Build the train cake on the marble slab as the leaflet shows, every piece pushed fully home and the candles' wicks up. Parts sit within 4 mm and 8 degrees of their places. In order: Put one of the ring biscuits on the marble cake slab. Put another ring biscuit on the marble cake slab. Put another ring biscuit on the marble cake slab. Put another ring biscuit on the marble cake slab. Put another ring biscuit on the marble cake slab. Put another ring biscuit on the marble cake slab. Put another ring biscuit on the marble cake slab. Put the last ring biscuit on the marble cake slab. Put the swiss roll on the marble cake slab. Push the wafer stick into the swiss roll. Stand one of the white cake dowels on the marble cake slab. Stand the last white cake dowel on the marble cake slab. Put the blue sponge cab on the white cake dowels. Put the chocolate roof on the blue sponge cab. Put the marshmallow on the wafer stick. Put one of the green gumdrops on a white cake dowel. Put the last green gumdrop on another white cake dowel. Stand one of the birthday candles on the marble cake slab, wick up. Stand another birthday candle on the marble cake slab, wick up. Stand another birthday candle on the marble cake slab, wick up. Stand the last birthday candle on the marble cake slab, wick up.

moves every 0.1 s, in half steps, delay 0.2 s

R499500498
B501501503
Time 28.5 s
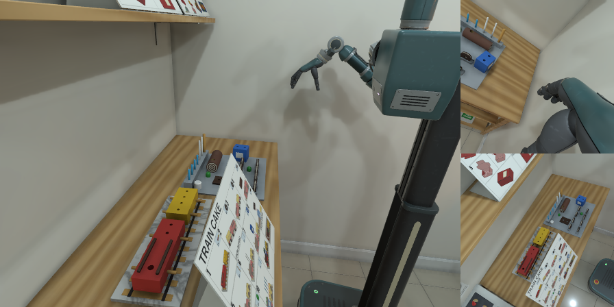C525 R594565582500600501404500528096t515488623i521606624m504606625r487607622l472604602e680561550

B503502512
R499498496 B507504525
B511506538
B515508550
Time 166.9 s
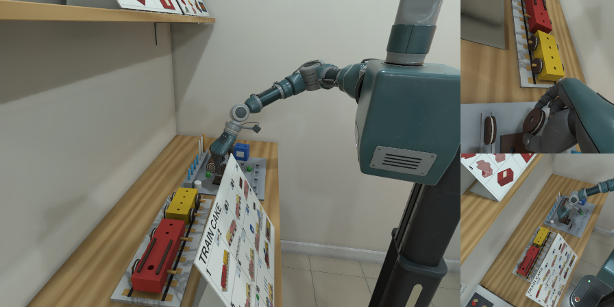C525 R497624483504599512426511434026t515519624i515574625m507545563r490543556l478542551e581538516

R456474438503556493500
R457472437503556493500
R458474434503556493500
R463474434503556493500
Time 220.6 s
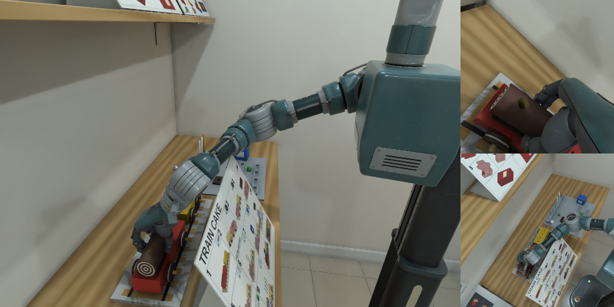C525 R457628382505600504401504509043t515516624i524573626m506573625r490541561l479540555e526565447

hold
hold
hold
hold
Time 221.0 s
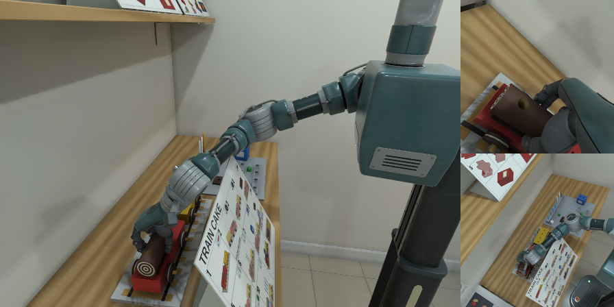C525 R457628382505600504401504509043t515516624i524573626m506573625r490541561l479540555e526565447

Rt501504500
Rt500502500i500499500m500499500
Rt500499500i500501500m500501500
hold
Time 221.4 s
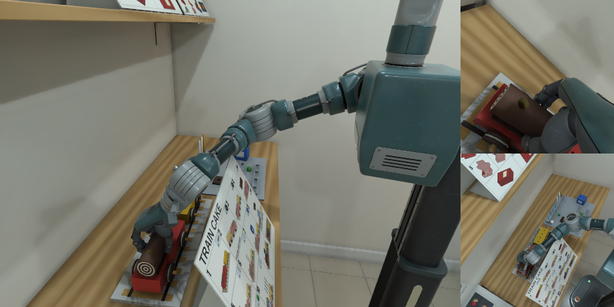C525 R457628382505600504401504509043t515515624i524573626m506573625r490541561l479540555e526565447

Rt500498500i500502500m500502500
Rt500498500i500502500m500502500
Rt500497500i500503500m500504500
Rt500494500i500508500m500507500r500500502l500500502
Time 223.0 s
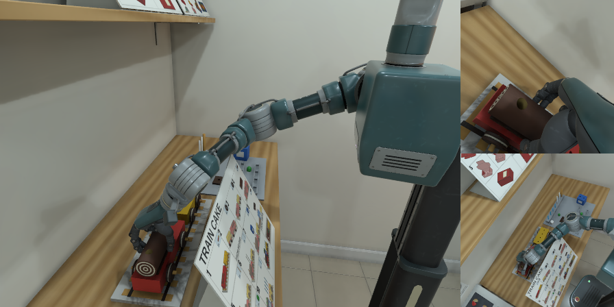C525 R457624382505600504401504509058t515510624i524583626m506583625r490541566l479539560e525564448

R505460535500502500500t500509500i500492500m500492500
R507470560501504502500t500512500i500488500m500488500
R509480585498506501500t500511500i500488500m500488500e518486576
R512486601498506501500t500510500i500488500m500488500e525486588
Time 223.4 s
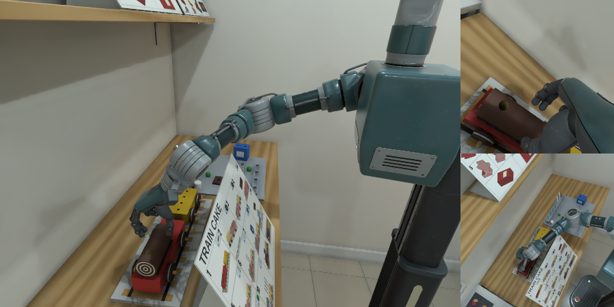C525 R458615389504600504401504510043t515517625i524576626m506575625r490541566l479539560e526560456

R513490610500506500500t500509500i500493500m500495500
R514492612500506500500t500503500i500495500m500496500
R513492610500506500500t500504500
R513494610500504500500t500505499i499496499m500497499e548488579
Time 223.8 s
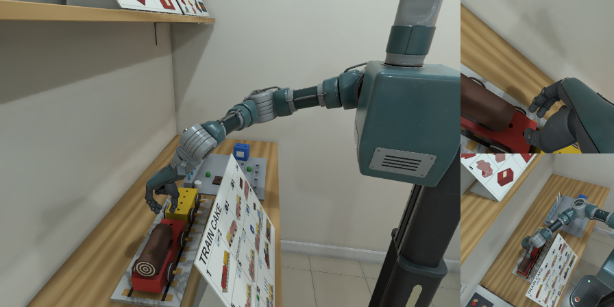C525 R460613411503600503401503515022t515528625i524564626m506565625r490541566l479539560e532558474

R512492608500506500500t500502500i500500499m500499500e550484575
R512492611500506500500e551484569
R512494611500506500500e555490564
R512494611499506503500e558488561
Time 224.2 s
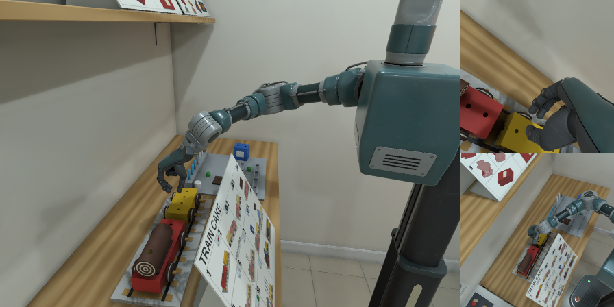C525 R462612434503600502402503519018t515530624i524563625m506563625r490541566l479539560e543556489

R512494608499506503500e556486554
R512494608501506502500e556486550
R512494608500506500500e554486544
R513494610500506500500e554486539
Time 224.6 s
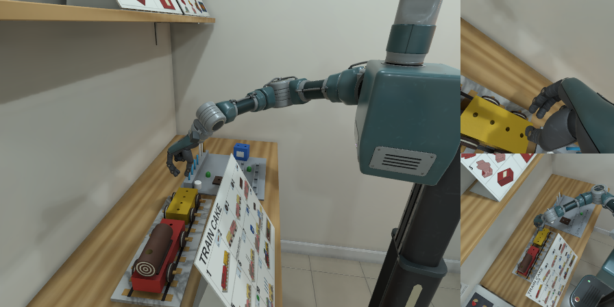C525 R465611457502600502403501522019t515530625i524564625m506563625r490541566l479539560e554553501

R512494611500506500500e554484537
R512494611501506502500
R512494608499506503500
R512494608499506503500
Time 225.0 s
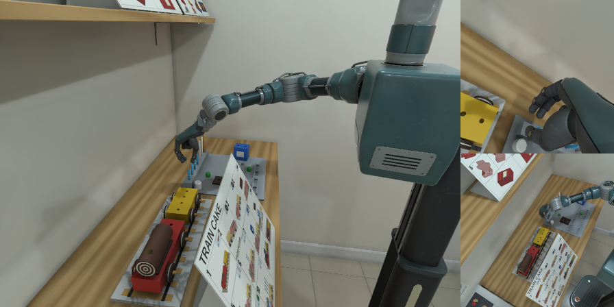C525 R467610480502600502404501526019t515530625i524564625m506563625r490541566l479539560e565550508

R513496610500506500500
R513496610500506500500
R513498610501506502500e525488513
R512500608501506502500
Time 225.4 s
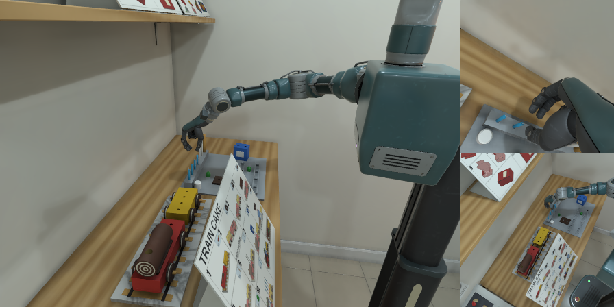C525 R469609503502600501405501530019t515530625i524564625m506563625r490541566l479539560e573549512

R512498608501506502500
R512500608499506503500
R513502610499506503500
R513504610501506502500
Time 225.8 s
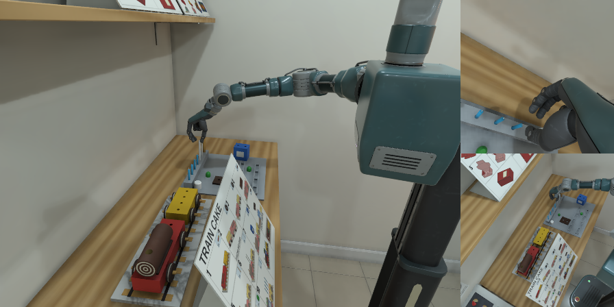C525 R472609526501600501406500534019t515530625i524564625m506563625r490541566l479539560e577547514

R511508607501506502500
R511510602501506502500
R510510586501506502500e467506485
R509508563
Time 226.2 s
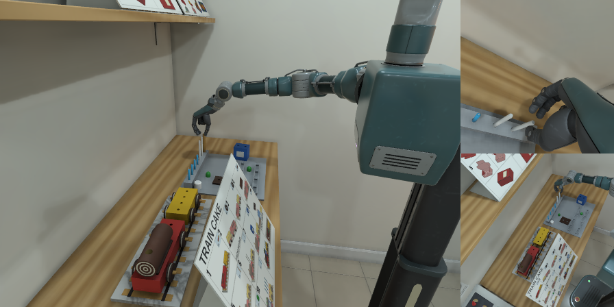C525 R474611548500600500407500538019t515530625i524564625m506563625r490541566l479539560e574549512

R506502532
hold
R502498496
hold
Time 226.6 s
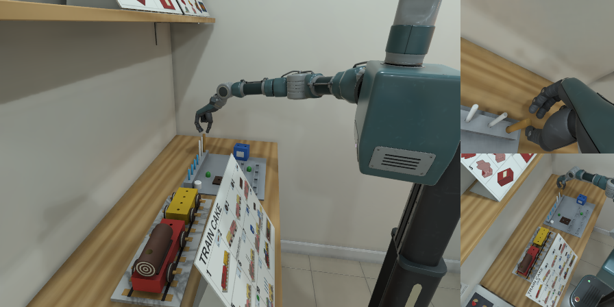C525 R475613557499600500408499539019t515530625i524564625m506563625r490541566l479539560e570550511

hold
hold
hold
hold
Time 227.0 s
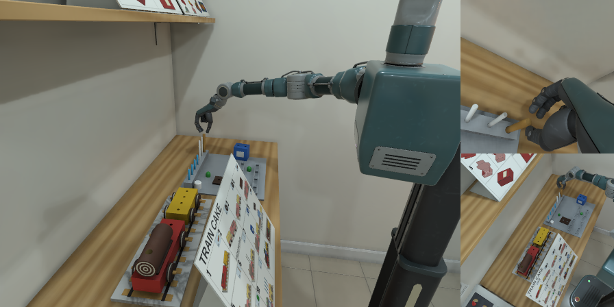C525 R475613557500600501408499539019t515530625i524564625m506563625r490541566l479539560e570550511

hold
hold
hold
hold
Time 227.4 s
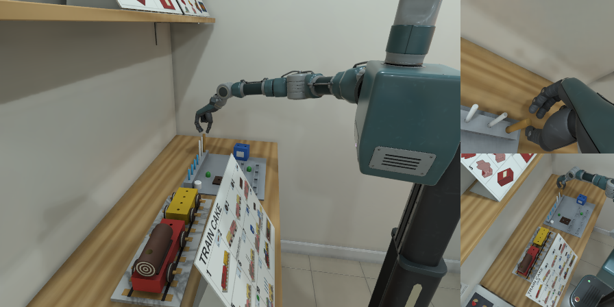C525 R475613557500600501408499539019t515530625i524564625m506563625r490541566l479539560e570550511

hold
hold
hold
hold
